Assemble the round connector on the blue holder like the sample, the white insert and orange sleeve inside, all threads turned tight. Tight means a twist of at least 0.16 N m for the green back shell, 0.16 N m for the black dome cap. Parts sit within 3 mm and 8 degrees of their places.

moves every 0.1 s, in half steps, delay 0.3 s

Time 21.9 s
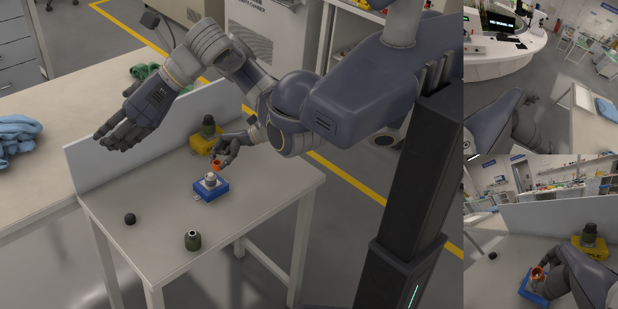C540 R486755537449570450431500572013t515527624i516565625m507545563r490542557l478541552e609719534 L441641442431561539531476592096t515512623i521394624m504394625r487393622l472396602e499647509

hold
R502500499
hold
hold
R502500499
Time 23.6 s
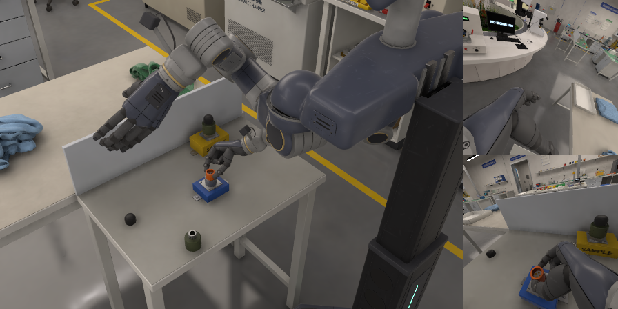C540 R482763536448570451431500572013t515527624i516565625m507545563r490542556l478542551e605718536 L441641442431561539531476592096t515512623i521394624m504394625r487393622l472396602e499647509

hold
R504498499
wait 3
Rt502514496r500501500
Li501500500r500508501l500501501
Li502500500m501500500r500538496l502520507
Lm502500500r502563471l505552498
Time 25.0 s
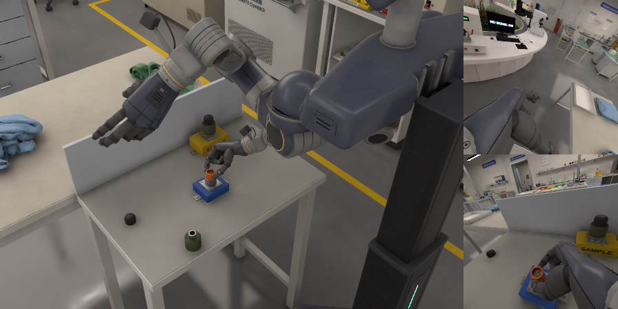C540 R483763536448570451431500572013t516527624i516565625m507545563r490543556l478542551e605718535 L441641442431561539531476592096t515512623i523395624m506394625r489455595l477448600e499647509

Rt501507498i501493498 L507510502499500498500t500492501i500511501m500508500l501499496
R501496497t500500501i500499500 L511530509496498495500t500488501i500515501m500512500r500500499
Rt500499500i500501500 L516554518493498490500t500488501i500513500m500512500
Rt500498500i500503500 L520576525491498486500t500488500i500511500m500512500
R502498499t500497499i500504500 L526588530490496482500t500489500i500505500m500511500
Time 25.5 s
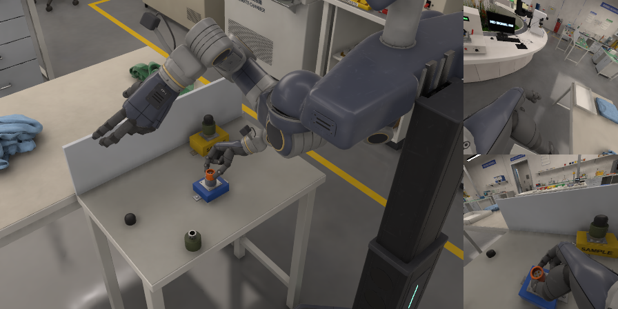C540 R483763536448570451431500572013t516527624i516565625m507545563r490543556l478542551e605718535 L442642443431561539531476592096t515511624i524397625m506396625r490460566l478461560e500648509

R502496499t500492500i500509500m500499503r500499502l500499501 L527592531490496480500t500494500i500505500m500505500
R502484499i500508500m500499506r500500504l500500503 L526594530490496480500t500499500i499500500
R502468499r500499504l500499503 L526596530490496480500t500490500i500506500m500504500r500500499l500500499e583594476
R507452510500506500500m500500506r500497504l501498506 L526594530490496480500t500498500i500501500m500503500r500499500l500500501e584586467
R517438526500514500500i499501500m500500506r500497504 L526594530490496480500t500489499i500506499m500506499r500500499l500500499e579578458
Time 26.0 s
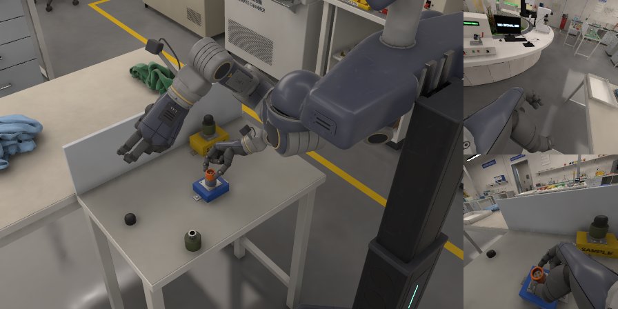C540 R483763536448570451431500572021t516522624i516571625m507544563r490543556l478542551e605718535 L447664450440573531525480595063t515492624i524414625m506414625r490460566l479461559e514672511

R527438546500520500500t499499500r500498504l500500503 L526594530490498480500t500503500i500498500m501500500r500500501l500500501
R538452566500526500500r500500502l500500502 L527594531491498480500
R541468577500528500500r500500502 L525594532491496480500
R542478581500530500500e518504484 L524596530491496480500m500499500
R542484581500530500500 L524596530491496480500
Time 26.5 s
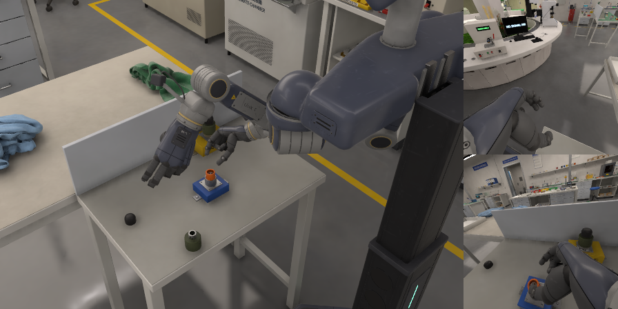C540 R486749542444570456438500579028t515517624i515577625m507543573r490539563l478540558e609720531 L454691458453586521519487597051t515485624i524419625m506418625r490460566l479461559e536696500

R542486581500530500500r500501501 L525596532493496479500r500500499e533516471
R542488581500530500500 L524596530493496479500
R542488581500530500500 L524594530493496479500
R542486581500528500500 L522594531493496479500
R541486577500528500500 L522596529493496477500
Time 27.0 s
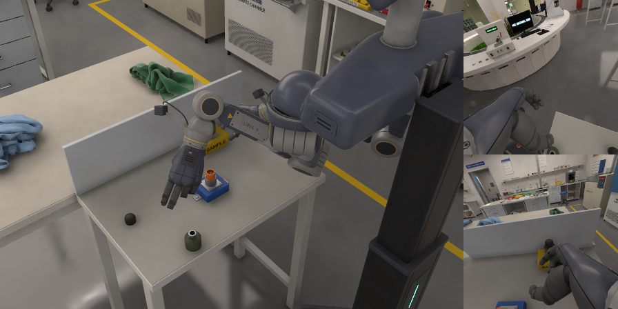C540 R497743565433570473463500593029t515516624i515577625m507544574r490540565l478539559e613722526 L461718467470595512512492599059t515490624i524416625m507416625r490460567l479461560e549706486

R534488569502526499500 L521596527493498477500
R526492550502518499500 L519596526493498479500
R518494530500510500500 L514586519495496483500
R508496512500506500500 L509566508496496487500e485496511
L505542503499500492500
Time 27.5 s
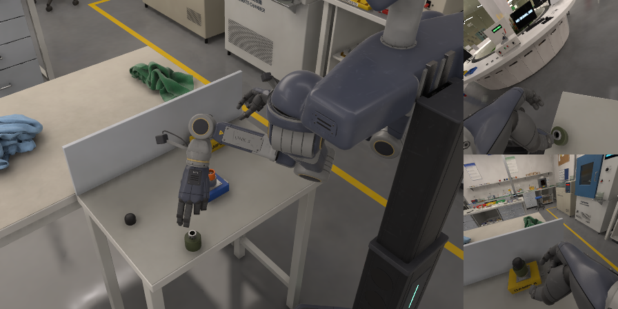C540 R508740588429569492489500599029t515516624i515577625m507544574r490540566l478539559e613722526 L468746475489599504508497600059t515490624i524416625m507416625r490460566l479461560e552708483

hold
L499502498500500500500
hold
hold
hold
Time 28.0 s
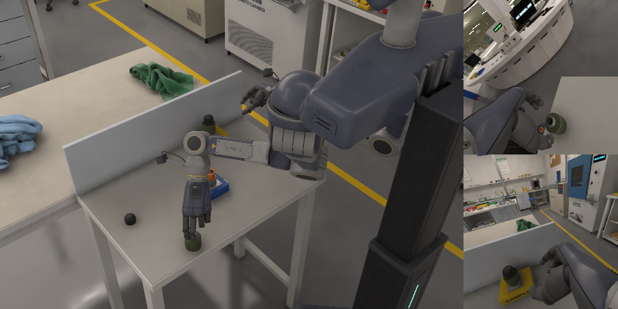C540 R510739593428570496494500600029t515516624i515577625m507544574r490540566l478539559e613722526 L471761478500600500506500600059t515490624i524416625m507416625r490460566l479461560e549708484

hold
L501498497
R499500496
L501498497
R501498497
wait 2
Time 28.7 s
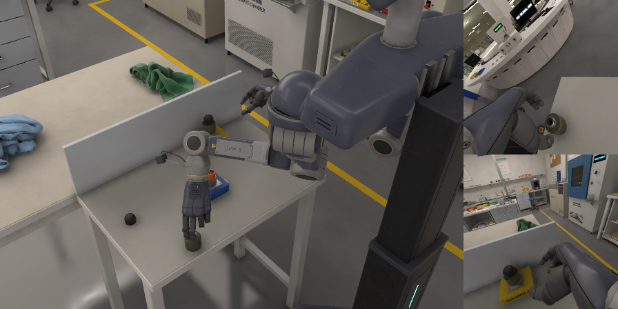C540 R509740592428570496494500600029t515516624i515577625m507544574r490540566l478539559e613722526 L471761478500600500506500600059t515490624i524416625m507416625r490460566l479461560e549708484

Le491516480
Le482532457
Le478536450
Le474532452
Le473528454
L499500498e472524458
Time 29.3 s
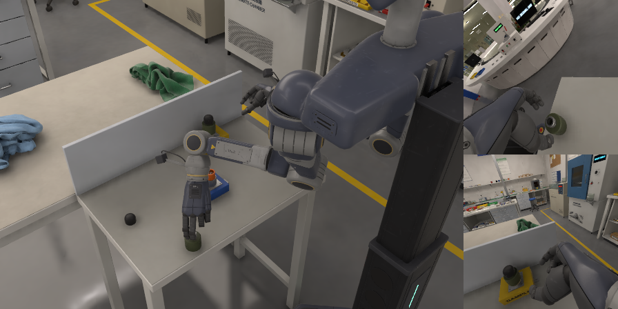C540 R510739592428570496494500600029t515516624i515577625m507544574r490540566l478539559e613722526 L471761478500600500506500600059t515490624i524416625m507416625r490460566l479461560e547712480

Le474518464
hold
hold
hold
L502516499
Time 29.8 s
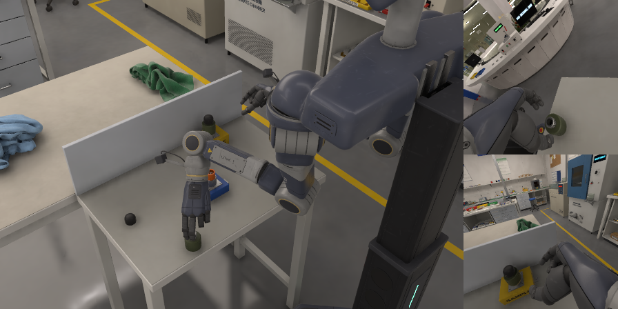C540 R509739592428570496494500600029t515516624i515577625m507544574r490540566l478539559e613722526 L470761478500600500506500600059t515490624i524416625m507416625r490460566l479461560e540719467

L502534499
L501544497
L501546497
L501538497
L502526499
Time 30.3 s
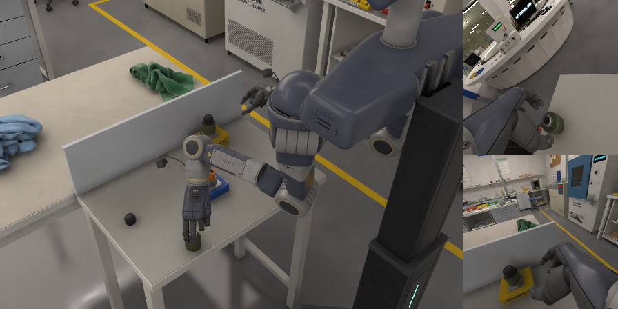C540 R509739592428570496494500600029t515516624i515577625m507544574r490540566l478539559e613722526 L471766478500600500506500600059t515490624i524416625m507416625r490460566l479461560e540719466

L500514500
hold
L501498497
hold
Lt500496500i500504500m500504500
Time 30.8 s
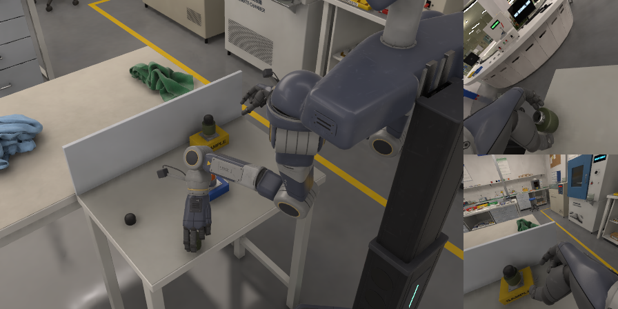C540 R509739592428570496494500600029t515516624i515577625m507544574r490540566l478539559e613722526 L470774478500600500506500600059t515490624i524416625m507416625r490460566l479461560e539720465

Lt500495500i500505500m500505500
Li500505500m500505500
Lt500496500i500505500m500505500
Lt500496500i500505500m500505500
Lt500496500i500505500m500505500
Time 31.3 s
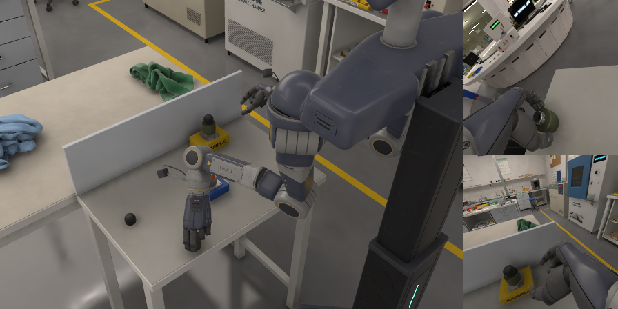C540 R509739592428570496494500600029t515516624i515577625m507544574r490540566l478539559e613722526 L470774478500600500506500600052t515486625i524420625m506420625r490460566l479461560e539720465

Lt500496500i500505500m500505500
Lt500501500i500501500m500505500
Lt500495499i500502499m500502499l500500499
Lt501485497i499506498m500505498r500499498l500500497
Lt502476495i499510498m499508497r500500497l501500497
Lt502476495i499511498m499510497r500500497
L502496499i499512498m500511497r500500497l501499497
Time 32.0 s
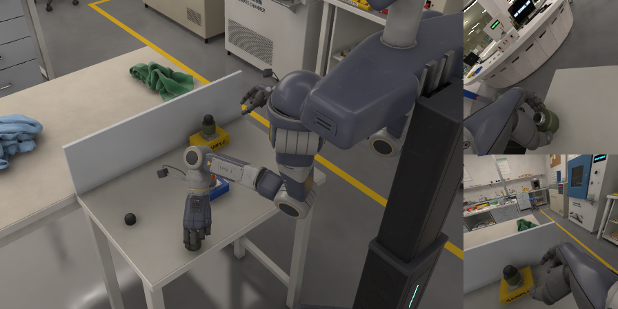C540 R509739592428570496494500600029t515516624i515577625m507544574r490540566l478539559e613722526 L470774478500600500506500600043t515484625i524426625m506427626r490460566l478461560e539720465

L502476499i499513498r500500497
L501454502r500500497l500500498
L504436520500504500500r500500497l500500498
L509424543500508500500e507484542
L516434570500510500500r500499497l500499498e518466572
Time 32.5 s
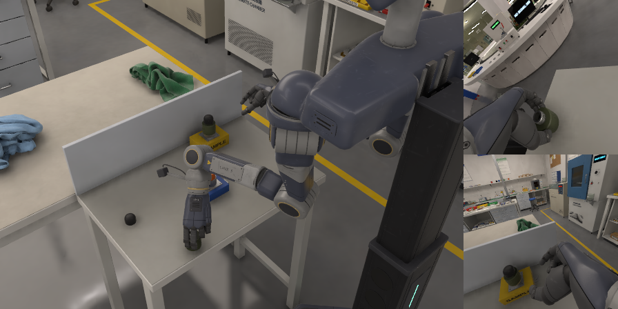C540 R509739592428570496494500600029t515516624i515577625m507544574r490540566l478539559e613722526 L470772478500600500506500600040t515481624i524426625m506427625r490460561l479460555e539720465

L520452590500510500500e529450592
L523466600500510500500e530438593
L522476604500512500500r500499499l500499499e525430586
L522480604500512500500e513434574
L522482604500512500500e497446558
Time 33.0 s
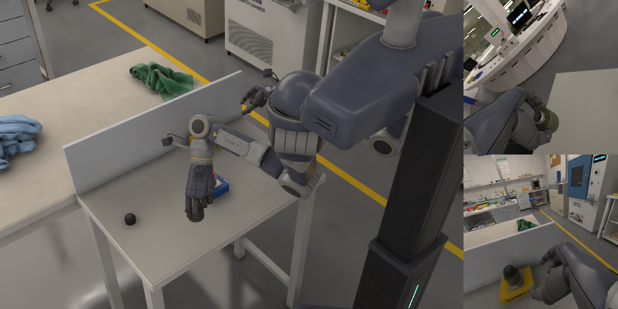C540 R509739592428570496494500600029t515516624i515577625m507544574r490540566l478539559e613722526 L473756493500600500512500599040t515481624i524426625m507427625r490459557l478459552e543713479

L522484602501510502500r499499499e483454547
L520488596503510501500e477456541
L515500575502508499500
L510510551502506499500
L505508523
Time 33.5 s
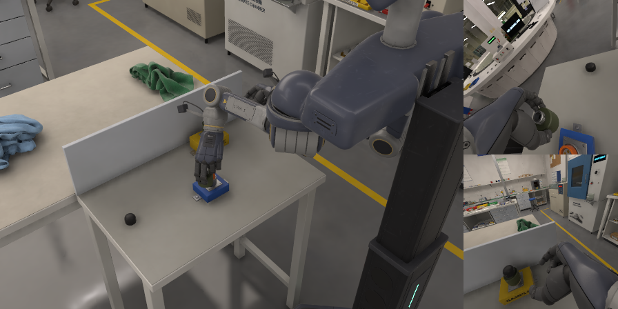C540 R510739592428570496494500600029t515516624i515577625m507544574r490540566l478539559e613722526 L479751519500600499522501597040t515481624i524426625m507427625r490458557l478458551e545697498

hold
hold
hold
hold
hold
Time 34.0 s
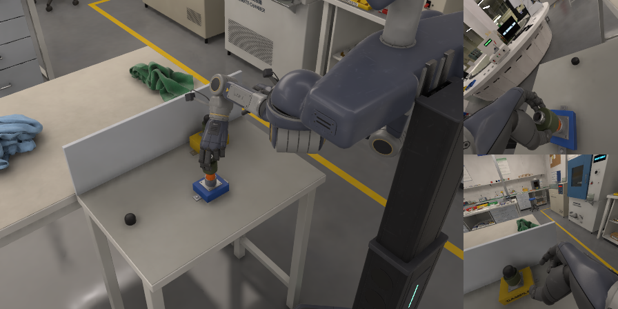C540 R510739592428570496494500600029t515516624i515577625m507544574r490540566l478539559e613722526 L482751535500600500527500596040t515481624i524427625m507427625r490458556l478458551e541691503

L501500497
hold
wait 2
L501514496
L501530496
L501532496
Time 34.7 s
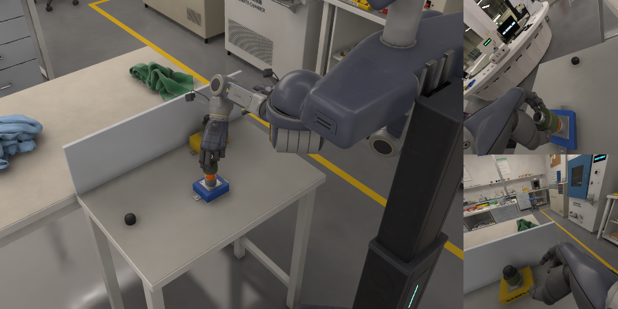C540 R510739592428570496494500600029t515516624i515577625m507544574r490540566l478539559e613722526 L482752535500600500527500596040t515481624i524427625m507427625r490458556l478458551e541691502

L499528498
L501524497
L501520497
L501510497
hold
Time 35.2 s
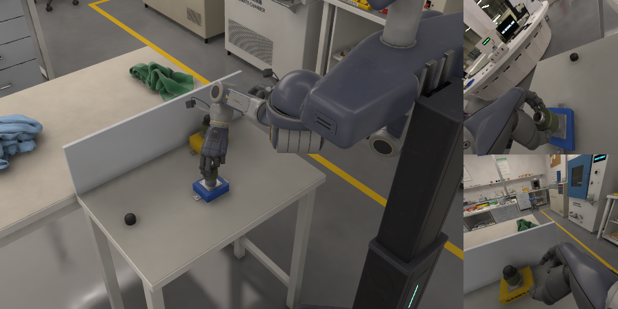C540 R510739592428570496494500600029t515516624i515577625m507544574r490540566l478539559e613722526 L482758535500600500527500596040t515481624i524427625m507427625r490458556l478458551e539693502

hold
L499500496500524500500
L499500496500548500500
L499500496500574500500t503477495e558544450
L499502496500594500500
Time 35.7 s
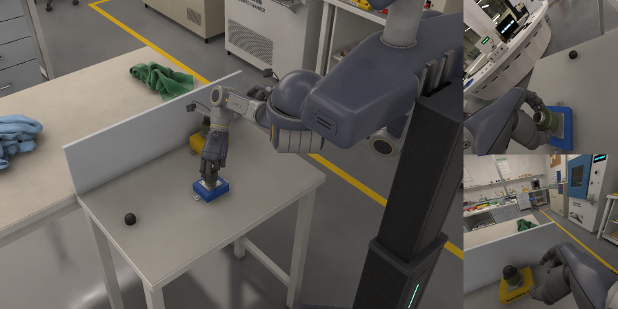C540 R510739592428570496494500600029t515516624i515577625m507544574r490540566l478539559e613722526 L482761535500600500527500596040t515481624i524427625m507427625r490458556l478458551e538693501

R499498498 L499502496500602500500
L499502496500604500500
L499502496500606500500e512560393
L499502496500606500500
L499502496502604499500
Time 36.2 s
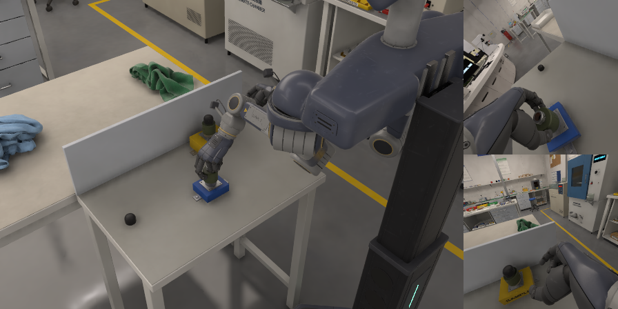C540 R510739592428570496494500600029t515516624i515577625m507544574r490540566l478539559e613722526 L482761534500600500584500554040t517481624i524427625m507428625r490458556l478458551e551707485

L499500498502604499500
L499500498500604500500t500477494i498513497
L499500498500600500500
L499500498500596500500e454510473
L501500497500592500500e458504494
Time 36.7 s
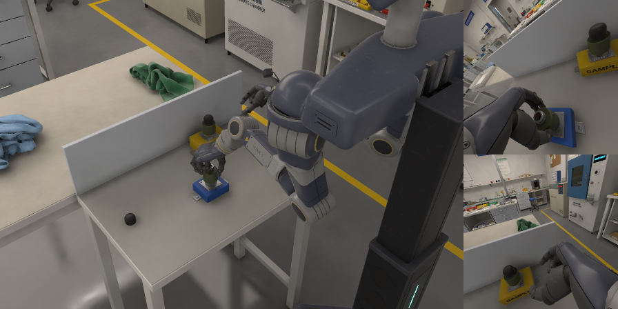C540 R509739592428570496494500600029t515516624i515577625m507544574r490540566l478539559e613722526 L481761535500600500591500459040t517481624i524426625m507428625r490458556l478458551e547721457

L501502496502592499500e465500523
L501502496502594499500
L501500496500598500500t499477495
L499500498499602498500
L499500498499604498500
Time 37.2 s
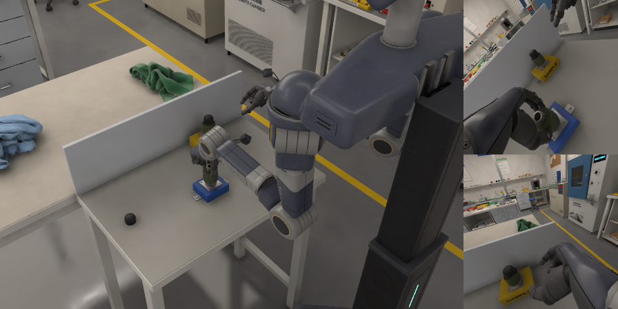C540 R509739592428570496494500600029t515516624i515577625m507544574r490540566l478539559e613722526 L481761535500600500524500403039t517481624i524426625m507427625r490458556l478458551e536723452

L499500498500604500500
L499500498500604500500
L499500498500604500500
L501500497498604501500
L501500497498606501500
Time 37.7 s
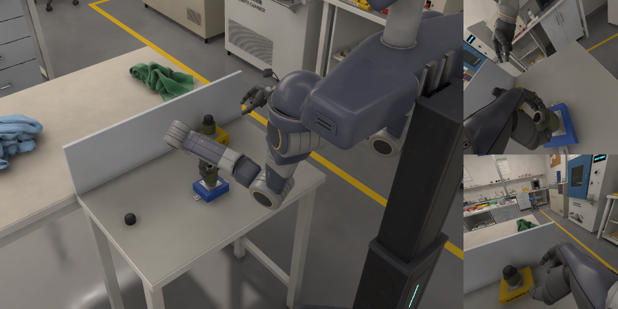C540 R509739592428570496494500600029t515516624i515577625m507544574r490540566l478539559e613722526 L482761535500600500434500425040t515481624i524426625m507427625r490458556l478458551e522717473

L499500496500596500500
L499500496500572500500
L499500496498546501500
L499500496498522501500
hold
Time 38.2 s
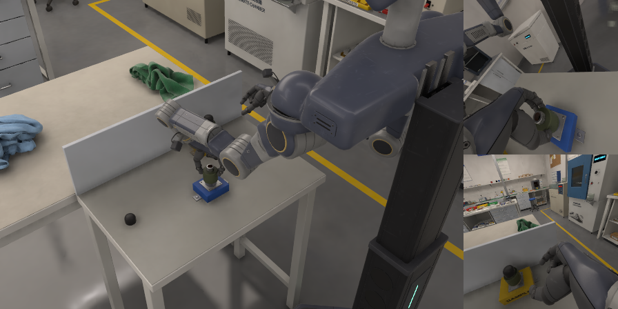C540 R509739592428570496494500600029t515516624i515577625m507544574r490540566l478539559e613722526 L482761535500600501401500512039t515481624i524426625m507427625r490458556l478458551e505703486

hold
Lt501487498i499507499m500506499
Lt500499500i500501500m500501500
L499500498500498500500t500501500i500499500m500499500
L499500498500492500500t500502500i500497500m500498500
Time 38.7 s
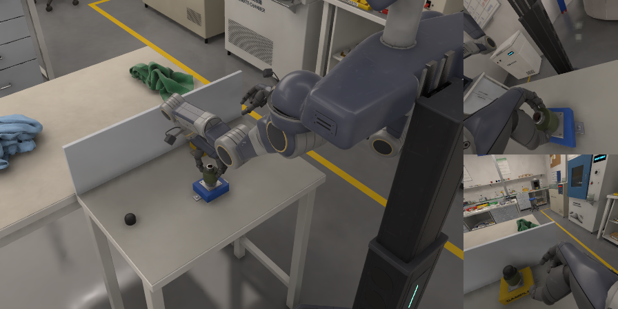C540 R510739592428570496494500600029t515516624i515577625m507544574r490540566l478539559e613722526 L482761535500600500405500533040t514481624i524426625m507427625r490458556l478458551e503700489

L499500498501474502500t500503500i500496500m500497500
L499500496501454502500t501505500i500495500m500495500r500501502l500501501
L501498496500428500500t501504500m500495500r500501504l501502503
L501498497502406499500t501502500i500498500l501503504e547546464
L501498497502398499500m500499500r500501506l501501505
L501498496500398500500
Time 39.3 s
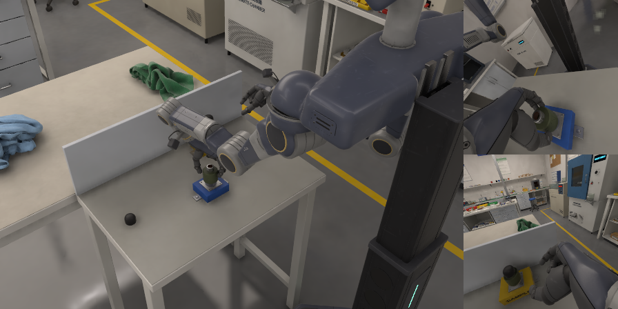C540 R509739593428570496494500600029t515516624i515577625m507544574r490540566l478539559e613722526 L481762535499600500401499514048t514485624i524421625m507422626r490458556l478459552e504703486

L501500497500398500500r500501505l500500503
L501500497500396500500r500500502
L501498497500396500500r500500502l500500502
L501498497500398500500
L501498497500404500500
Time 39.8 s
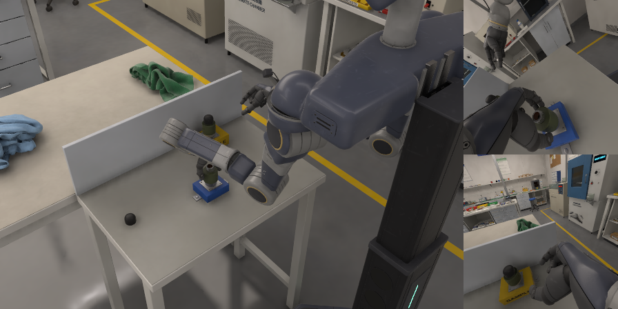C540 R509739592428570496494500600029t515516624i515577625m507544574r490540566l478539559e613722526 L481762535500600500438500421053t515487624i524420625m507419626r490460565l478461558e521716473

L501498497502408499500e532512435
L502500499502410499500e529506453
L501498502500410500500e530502476
L501498502500408500500e537496505
L504498501500404500500e547490529
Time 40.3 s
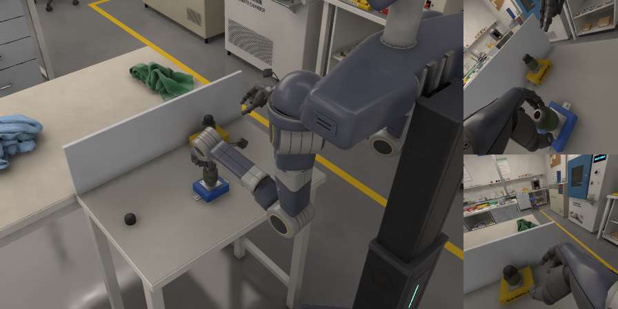C540 R509739592428570496494500600029t515516624i515577625m507544574r490540566l478539559e613722526 L481761534500600500518500402053t515487624i524420625m507419626r490460566l478461560e535723453

L506502498500402500500
L506502498500398500500
L506500498499396498500
L504500499497396499500
L502500499497394499500e524436622
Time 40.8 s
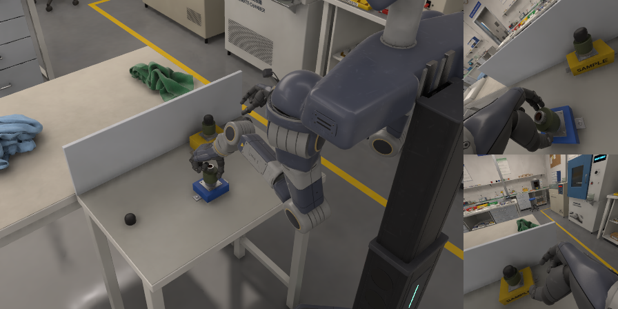C540 R509739592428570496494500600029t515516624i515577625m507544574r490540566l478539559e613722526 L481761534500600501592500461053t515487624i524419625m507419626r490460566l478461560e545722454

L503498501498394501500e504426625
L503496501500396500500
L500496500499396498500
L499496498499404498500
L499496498500424500500
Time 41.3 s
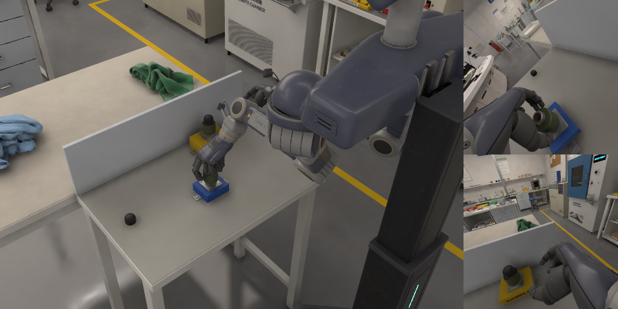C540 R510739593428570496494500600029t515516624i515577625m507544574r490540566l478539559e613722526 L482762535500600500583500556053t515487624i524420625m507419626r490460566l478461560e553707483

L499496496500450500500
L501496496500476500500
L501498497
hold
hold
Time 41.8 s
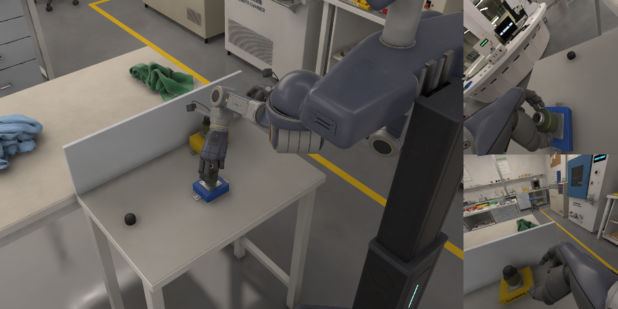C540 R509739593428570496494500600029t515516624i515577625m507544574r490540566l478539559e613722526 L481761535500600500528500596053t515487624i524420625m507419626r490460566l478461560e538693501

Lt500495500i500505500m500506500
hold
Lt500495500i500505500m500506500
Lt500501500i500505500m500506500
Lt500501500i500505500m500501500
Li500505500
